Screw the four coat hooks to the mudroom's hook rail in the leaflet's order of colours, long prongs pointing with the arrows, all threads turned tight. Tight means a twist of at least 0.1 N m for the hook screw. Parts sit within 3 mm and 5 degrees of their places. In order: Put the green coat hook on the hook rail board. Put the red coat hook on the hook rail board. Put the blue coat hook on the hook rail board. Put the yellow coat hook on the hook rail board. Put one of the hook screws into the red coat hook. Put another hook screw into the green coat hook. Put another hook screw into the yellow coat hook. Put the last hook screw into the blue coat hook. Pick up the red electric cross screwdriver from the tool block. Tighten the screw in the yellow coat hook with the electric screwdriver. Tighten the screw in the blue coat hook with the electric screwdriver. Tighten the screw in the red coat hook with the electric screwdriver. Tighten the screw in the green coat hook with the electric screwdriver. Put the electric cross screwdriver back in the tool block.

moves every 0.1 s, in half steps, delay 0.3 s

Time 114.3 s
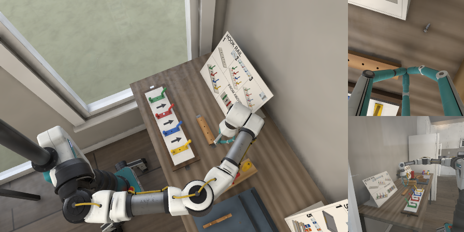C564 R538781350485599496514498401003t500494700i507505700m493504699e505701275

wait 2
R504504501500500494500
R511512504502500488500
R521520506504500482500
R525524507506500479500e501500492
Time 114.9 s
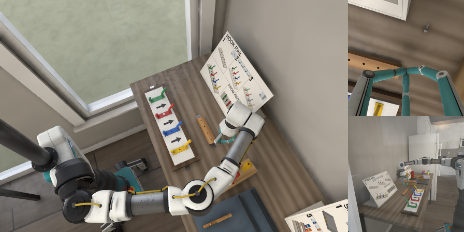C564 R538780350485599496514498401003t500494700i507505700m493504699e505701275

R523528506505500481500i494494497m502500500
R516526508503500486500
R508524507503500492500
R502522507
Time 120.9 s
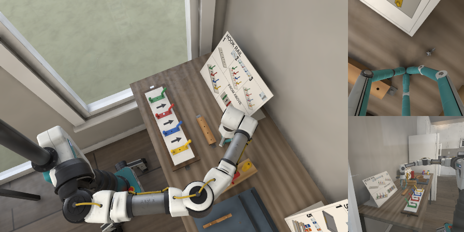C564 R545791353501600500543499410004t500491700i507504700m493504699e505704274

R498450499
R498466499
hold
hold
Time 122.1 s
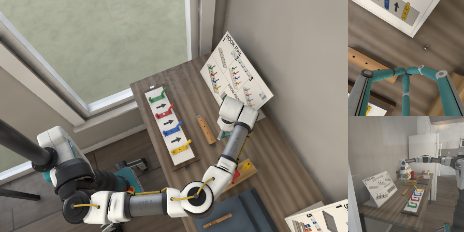C564 R541772356503600501536500407004t500491700i507504700m493504699e505695273

R387480578517556483500
R387480578521556484500
R386482576522554485500
R386482576524554485500
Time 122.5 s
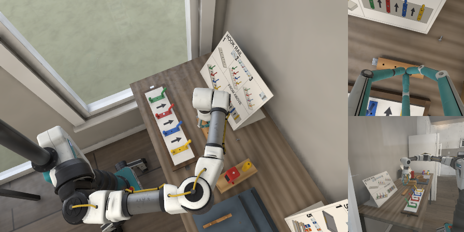C564 R524767369516598506505505400004t500491700i507504700m493504699e504688276

R386482576524554485500
R385482578526554486500e468466595
R387482578528552487500e462470599
R388482576531552486500e454470605
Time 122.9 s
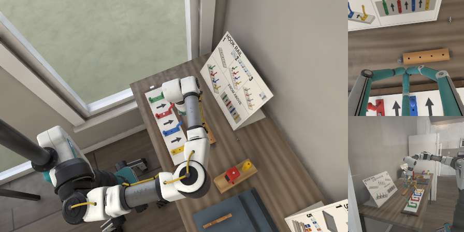C564 R502763385531594512470522407004t500491700i507504700m493504699e500681291

R388482577533550486500e446478608
R388484577534550487500
R388486575536548489500
R391494573538546490500
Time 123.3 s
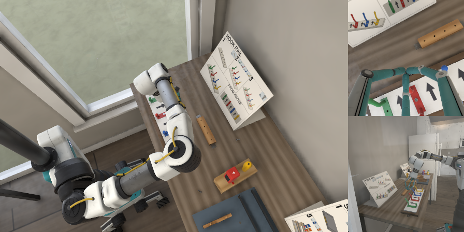C564 R486760397542589516448538423004t500491700i507504700m493504699e495677305

R398504570537542492500
R416530557531534492500
R438552542523524495500
R461568524514514497500
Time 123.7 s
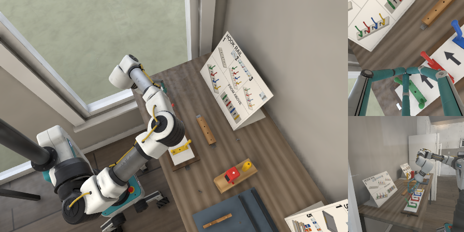C564 R468758411553582521433556452004t500491700i507504700m493504699e482674325

R478570513509508499500
R488568504
R494562500
R496554499
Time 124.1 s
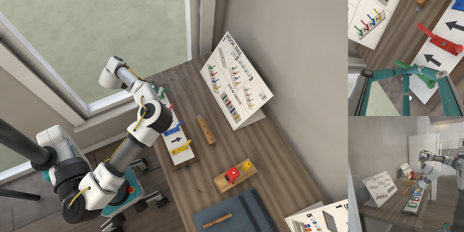C564 R458767419559577524429564469004t500491700i507504700m493504699e472680339

R498540499
R499524497
hold
hold
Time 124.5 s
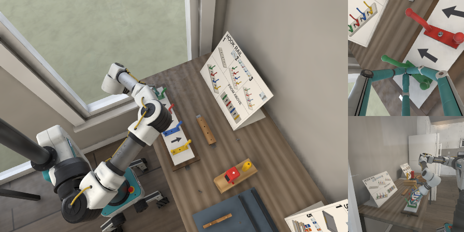C564 R457778419559577524429564471004t500491700i507504700m493504699e471687342

hold
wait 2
R497506501501502498500
R497512501t500505498i496496498m503497499
R497516501
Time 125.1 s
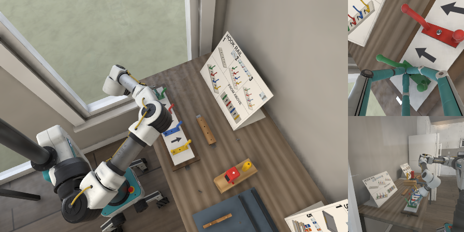C564 R457781419559577524429564471004t500491700i507504700m493504699e471689342

R498512499
R498508499
R498506499501500498500
R494506498505500487500
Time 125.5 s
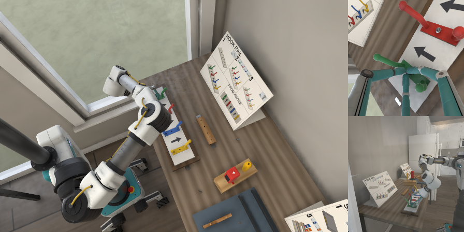C564 R457783419560577524429564472004t500492699i507504700m492504699e470690343

R491506497509500474500
R487506495513500464500e452512538
R485508495516500461500e452530538
R487510495517498459500e461554533
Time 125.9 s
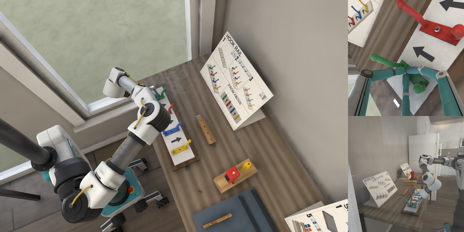C564 R457784419563574525432568473004t500492699i507504700m492504699e469691344

R489510496515498463500e472578524
R491506497509500474500e487566512
R494502498
hold
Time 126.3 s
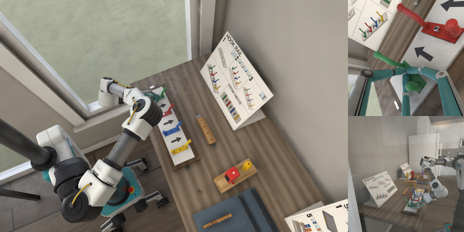C564 R456785418578554531450584479004t500492699i507504700m492504699e461695351

hold
hold
Rt500502499i498498499m502498499
Rt500501500i500500501m500500501
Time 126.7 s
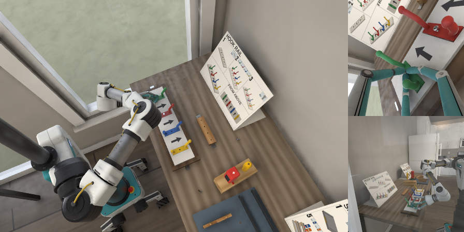C564 R455785418582547533457588482004t500491699i507504699m492504699e459703352

Rt500499500i501501500m499501500
Rt500499500i501501500m498501500
Rt500498500i502502500m498502500
Rt500497500i503502500m497502500
Rt500492500i509506500m492506500
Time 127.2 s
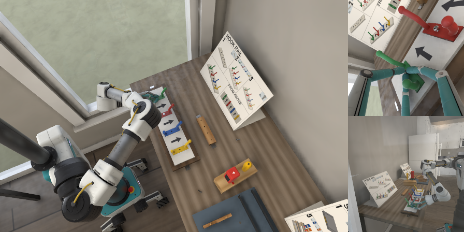C564 R455785418582547533457588482005t500490700i507504700m492504700e459703352

Rt500494500i510507500m491506500
R498498499i509507500m492507500
Ri507506501m494506501
R500496500501500504500i504506501m496506501
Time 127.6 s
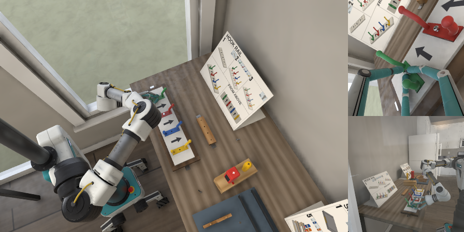C564 R455785418582547533457588482013t500485700i511505699m489505699e459703352

R500492500500502513500
R502486501499506527500m497505502
R504478501497510544500i501504501
R508470503498516559500i500503501m500502501
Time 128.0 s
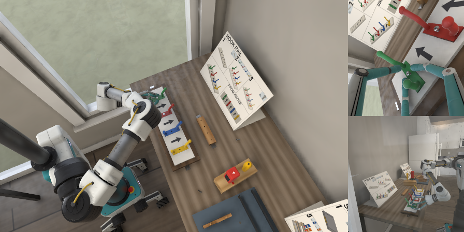C564 R455784418582548533456588482026t500482700i518509699m483509699e461703352

R511464504499524568500i498500501m503498500
R513464505500530570500i497497500m504496499
R513468505498534571500i497496499
R513474505494534570500
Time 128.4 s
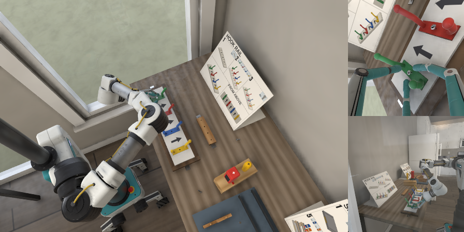C564 R455783418571565527436575484031t500482700i520513700m480513700e469702346

R513480505490534569500
R513484505485530565500
R513488507482526562500
R511492506485516548500
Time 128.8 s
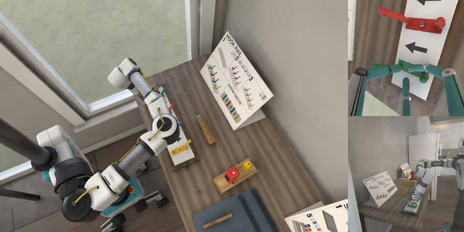C564 R456778418536593513407536501024t500482700i516509699m484509699e481708334

R505496504492508529500
hold
hold
hold
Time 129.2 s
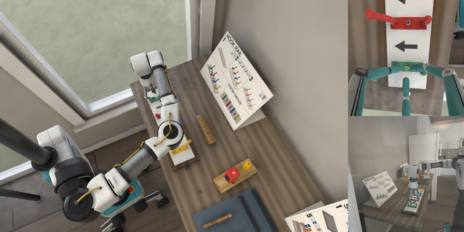C564 R456777418505600501401505513024t500482700i516509699m484509699e481712333

hold
hold
R498470499t500501500i499499500m501499500
R501442498498498499500
R513412492499486497500
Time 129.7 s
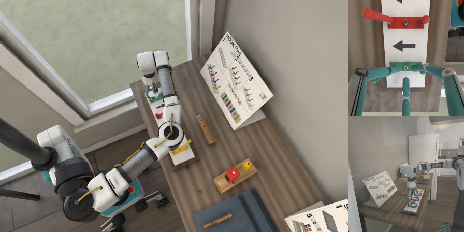C564 R456777418500600500401500514024t500482700i516509699m484509699e481713333

R528406480498470499500
R560422464500444500500
R585452448500420500500
R604480435500406500500
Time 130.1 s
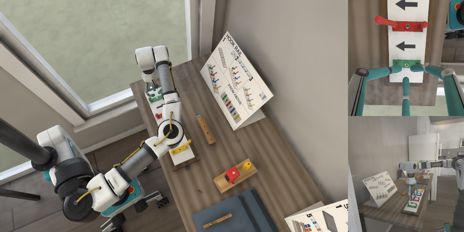C564 R458767418501600500400501509022t500483700i515508699m485509699e482709333

R609492433500400500500
R612498432498396499500
R612500432498396499500
R612500432498396499500
